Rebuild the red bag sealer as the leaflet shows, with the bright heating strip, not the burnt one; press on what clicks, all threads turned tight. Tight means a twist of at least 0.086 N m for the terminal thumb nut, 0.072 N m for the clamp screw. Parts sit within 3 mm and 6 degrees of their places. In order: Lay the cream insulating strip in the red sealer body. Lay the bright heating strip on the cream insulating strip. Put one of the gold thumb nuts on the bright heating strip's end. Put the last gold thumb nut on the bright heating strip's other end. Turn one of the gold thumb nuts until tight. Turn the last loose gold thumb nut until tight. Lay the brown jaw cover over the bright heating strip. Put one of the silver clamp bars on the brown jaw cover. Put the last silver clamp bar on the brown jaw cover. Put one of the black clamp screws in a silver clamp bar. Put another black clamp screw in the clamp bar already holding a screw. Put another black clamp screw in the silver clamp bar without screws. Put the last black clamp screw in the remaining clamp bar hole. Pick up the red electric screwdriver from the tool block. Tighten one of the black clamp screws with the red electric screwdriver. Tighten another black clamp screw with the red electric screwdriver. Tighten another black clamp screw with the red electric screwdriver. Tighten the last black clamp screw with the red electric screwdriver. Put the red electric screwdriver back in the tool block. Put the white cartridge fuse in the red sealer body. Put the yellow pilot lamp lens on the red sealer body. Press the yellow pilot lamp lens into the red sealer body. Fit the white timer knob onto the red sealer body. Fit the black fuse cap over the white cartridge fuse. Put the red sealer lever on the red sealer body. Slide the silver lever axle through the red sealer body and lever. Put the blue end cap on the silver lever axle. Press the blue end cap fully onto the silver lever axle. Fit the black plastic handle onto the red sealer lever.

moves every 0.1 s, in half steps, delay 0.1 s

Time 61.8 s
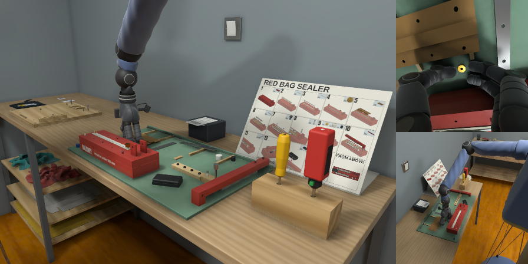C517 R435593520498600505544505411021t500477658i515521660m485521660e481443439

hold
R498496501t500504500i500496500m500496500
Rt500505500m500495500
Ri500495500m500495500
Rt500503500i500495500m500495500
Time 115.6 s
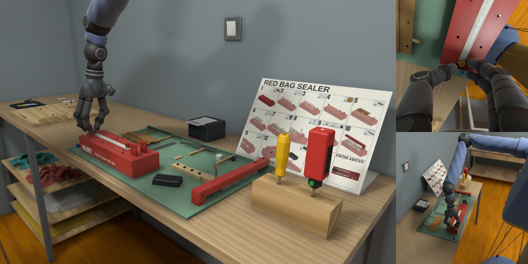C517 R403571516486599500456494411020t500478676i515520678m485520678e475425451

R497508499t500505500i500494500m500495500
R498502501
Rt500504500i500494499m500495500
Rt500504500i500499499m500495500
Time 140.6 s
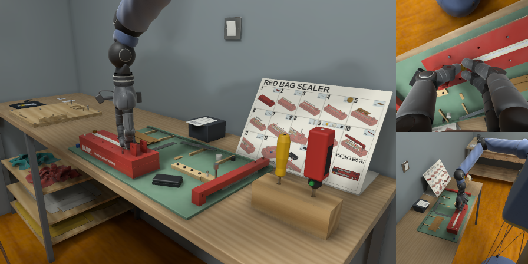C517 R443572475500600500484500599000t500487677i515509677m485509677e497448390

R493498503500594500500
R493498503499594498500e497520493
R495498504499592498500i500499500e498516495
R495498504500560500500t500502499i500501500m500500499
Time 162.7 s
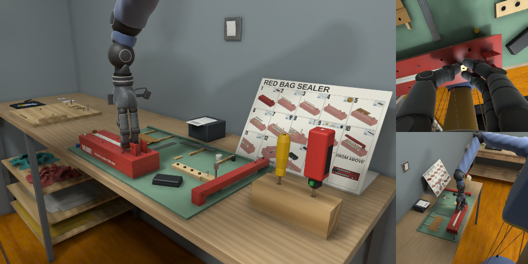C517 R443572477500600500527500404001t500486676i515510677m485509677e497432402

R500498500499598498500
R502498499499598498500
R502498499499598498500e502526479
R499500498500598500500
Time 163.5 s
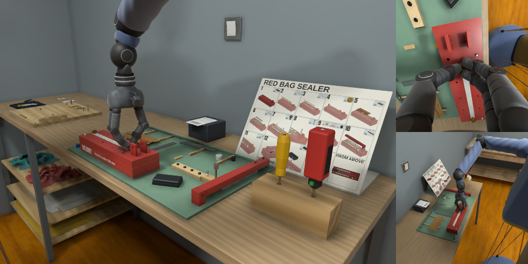C517 R444572477499600500406499465000t500487676i515509677m485509677e497443394

R497498497499598498500e498528481
R497500497499598498500
R495500498500598500500e497524484
R495498498500596500500
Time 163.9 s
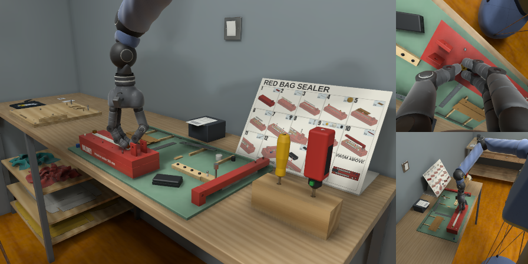C517 R444572476500600500407500538000t500487676i515509677m485509677e497449390

R496498500498594501500
R494498501497592499500e499520487
R494498501499594498500
R494498501499594498500
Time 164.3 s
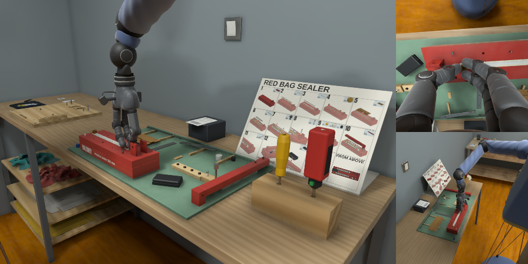C517 R444572476499600500454500589000t500487676i515509677m485509677e496453388

R494498501500594500500e496520486
R495498502500594500500
R495498502499594498500
R495500502499592498500e495522494
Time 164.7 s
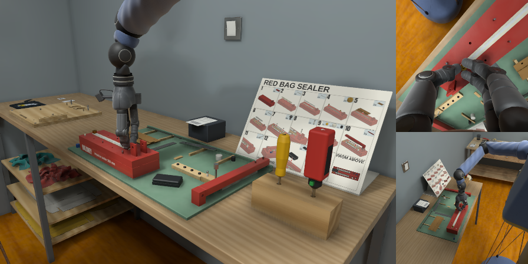C517 R443572476499600500524500597000t500487676i515508677m485509677e495458387

R495500502499570498500t500502499i500502500m500501500
R496500502500532500500t500498500i500505501m500504500
Rt500495501i500509502m500507501
Rt500494501m500508501
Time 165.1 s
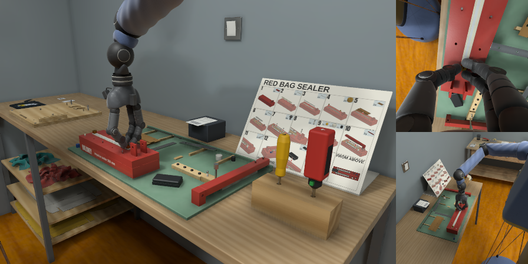C517 R442572476499600500561500580001t500487676i515510677m485510677e495460386

Rt500494501i500506501m500507501
Rt500497500m500503500
Rt500499500m500501500
hold
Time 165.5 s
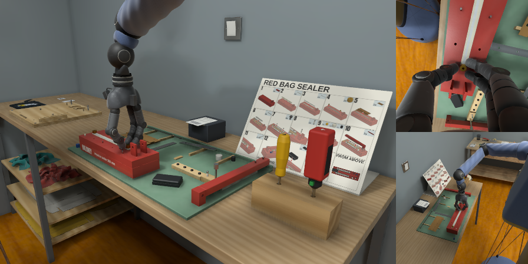C517 R442572476499600500560500580014t500481677i515518678m485518678e495460386

hold
R502492499497500484500t500497500i500503500m500503500e505456546
R506488499494494472500e502456572
R504488505496462477500
R501498502499430492500
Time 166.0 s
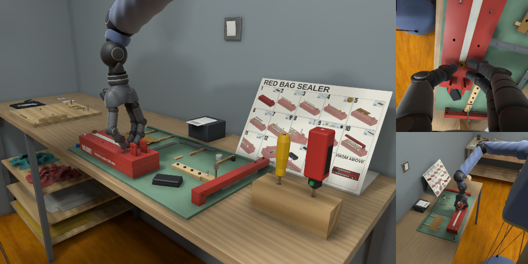C517 R444571476513599499550494586019t500478677i515520678m485520678e495454395

R500500500501416497500
R500500500500414500500
R497498503500416500500e509488465
R496496506501416502500
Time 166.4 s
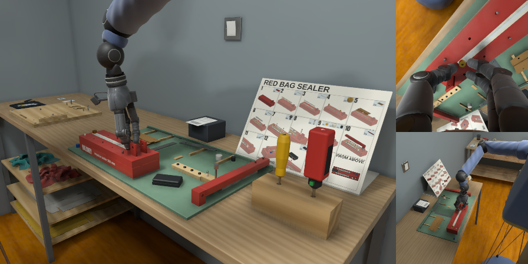C517 R444571476512599507489494599020t500478677i515520678m485520678e496452390

R496496506501414502500e508486459
R495498504501414502500
R497498503503416501500e506486464
R496498502503418501500
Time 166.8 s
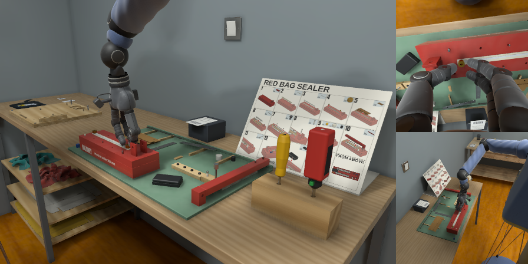C517 R444571478505599512431494572020t500478677i515520678m485520678e498449384

R495496504501414502500
R495496502501412502500e503480488
R495498502501412502500
R495498502501412502500
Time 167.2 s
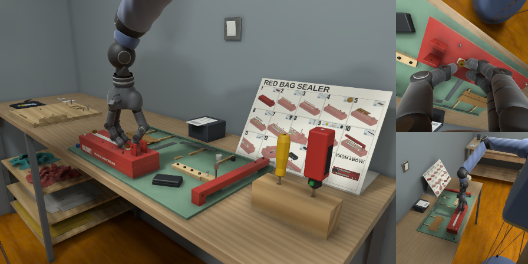C517 R443571478496599513401494515020t500478676i515520678m485520678e499445382

R494498501503410501500e502476510
R493496499502406499500
R493496499500404500500
R494498501500404500500e499470538
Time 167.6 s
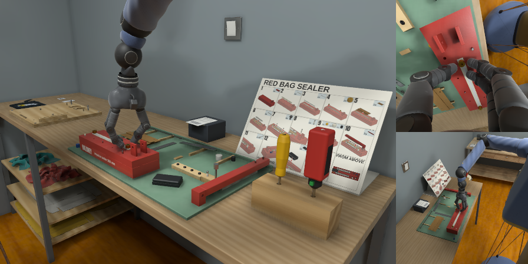C517 R442571478488599507415494448020t500478676i515520678m485520678e499439386

R494498501501402502500
R496496500500418500500
R497498497500456500500
R497498499500486500500
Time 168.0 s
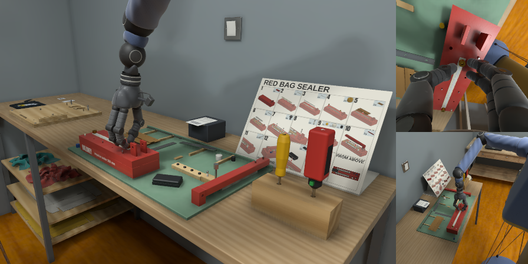C517 R442571477486599500456494411020t500478676i515520678m485520678e498434394

hold
hold
hold
hold
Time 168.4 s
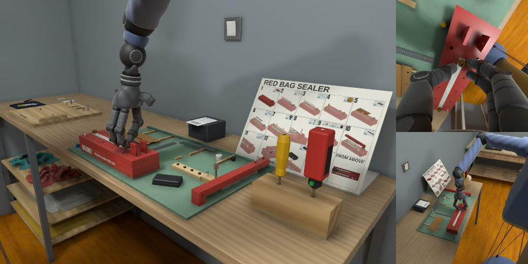C517 R442571477486599500457494410020t500478676i515520678m485520678e498434394

hold
hold
R496504500
R496510500t500504500i500495500m500496500
Rt500505500i500494500m500495500
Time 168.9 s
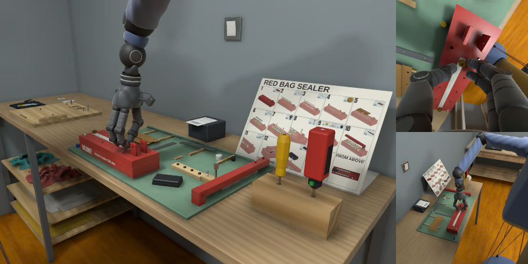C517 R441572477486599500457494410020t500478676i515520678m485520678e498435394

R498500501
Rt500505500i500494499m500495500
Rt500504500i500494499m500495500
Rt500502500i500499499m500495500
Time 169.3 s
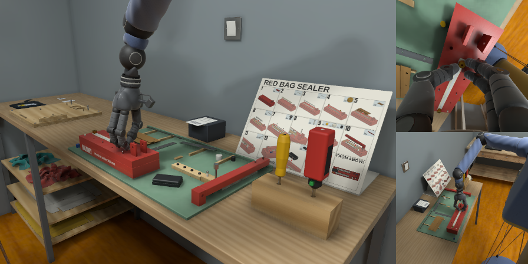C517 R441573477486599500456494410009t500483677i515515678m485515678e498435394

Rt500499500m500495500
Rm500495500
Rt500501500m500500499
Rt500509497i500493498m500496498
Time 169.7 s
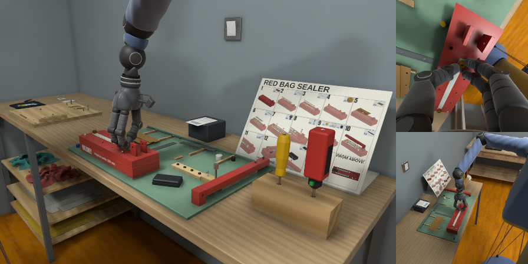C517 R441573477486599500456494410006t500483676i515515678m485509678e498435394

Rt500516493i500487495m500491495
Rt500520490i500483493m500487494
R497498499500504500500t500518491
R497498499500518500500t500517492e500504491
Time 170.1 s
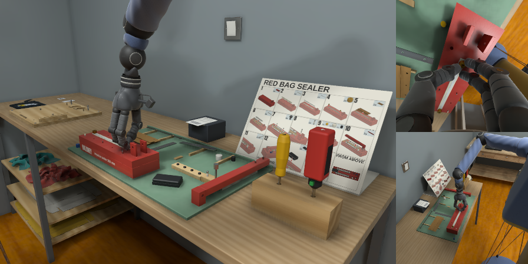C517 R442573478486599500456494411000t500487675i515515678m485500673e498435394

R497498499500532500500
R497498499500538500500m500497499
R497498499498540501500i500483493
R497498499498540501500
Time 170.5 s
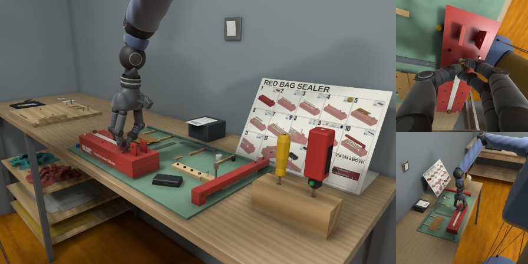C517 R442573478486599503437494423000t500487675i515515678m485500673e499438390

R497498499499540498500
R497498499499540498500
R497498499500540500500e501514478
R497498499500540500500
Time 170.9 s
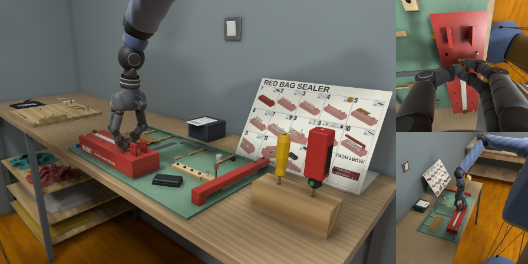C517 R442573478488599507417494445000t500487675i515515678m485500673e499441386

R497498497500540500500
R495498498500540500500
R495498498500536500500e499510487
R495498498500522500500
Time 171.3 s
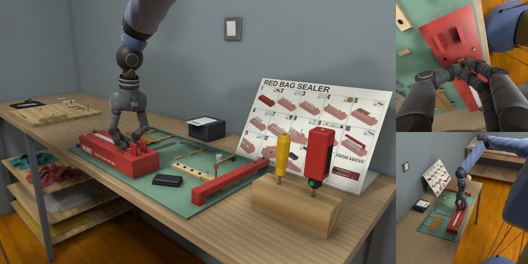C517 R443573478490599510405494471000t500487675i515514678m485500673e499443383

hold
hold
Rt500512495i500487495
R495498498500502500500t500504499i500495499m500499500
Rt500499500i500501500m500501500
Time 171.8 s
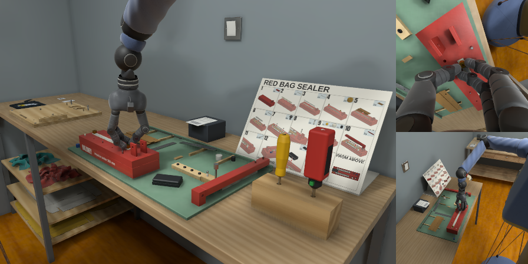C517 R443573478491599511403494477000t500486676i515515678m485500674e499443383

Rt500498500i500502500m500503500
Rt500498499i500504500m500504500
Rt500497499i500505500m500505500
Rt500494500i500505500m500514503
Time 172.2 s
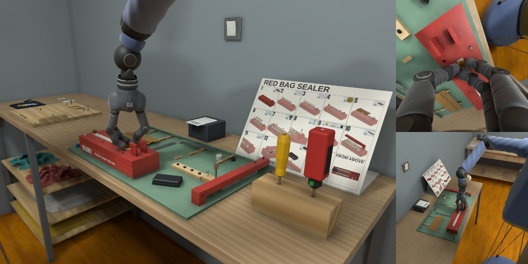C517 R443573478491599511403494478005t500483676i515518678m485503674e499443383

Rt500493501i500502500m500515504
Rt500493501i500501500m500513504
Rt500494501m500508502
Rt500495501
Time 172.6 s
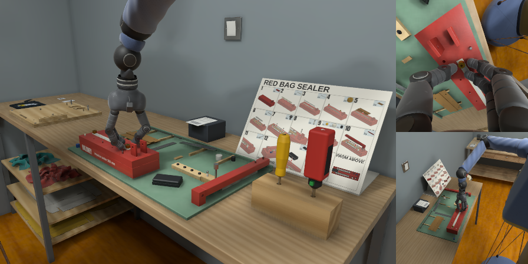C517 R443573478491599511403494478020t500477676i515520678m485518678e499443383

R498494501t500496501
R496490502498494501500
R496490500500460500500t500501500
R494492501500422500500t500504500e503470525
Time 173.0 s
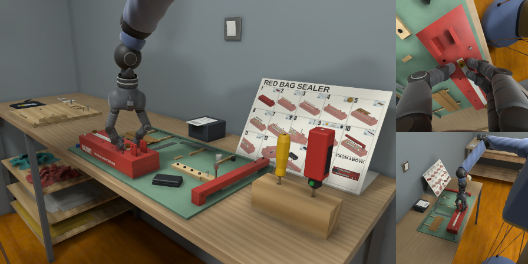C517 R442571478489599509409494458024t500474677i515520678m485520678e499442384

R493494499500404500500t500505500e500466539
R494496501500400500500
R495498498500428500500
hold
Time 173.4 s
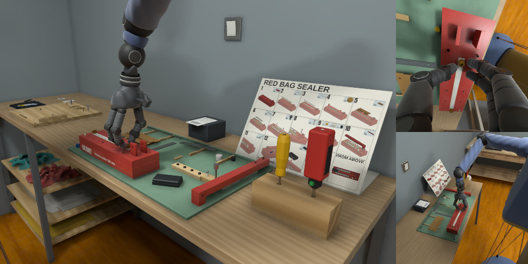C517 R441571477486599501449494415019t500478677i515520678m485520678e499435392

R497496499500494500500
hold
R498498501
hold
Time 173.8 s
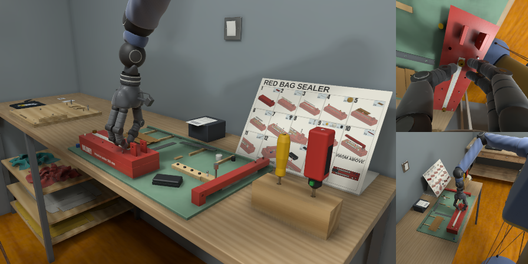C517 R442571477486599501449494414019t500478677i515520678m485520678e499435392

hold
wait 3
R497504499
R497510499t500504500i500496500m500497500
R496508502t500505500i500495500m500496500
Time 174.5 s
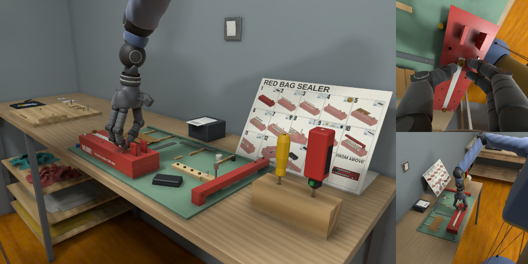C517 R442572477486599501449494414019t500478677i515520678m485520678e499436393

Rt500505500i500495500m500496500
Rt500505500i500495500m500496500
Rt500505500i500495500m500496500
Rt500501500i500499500m500496500
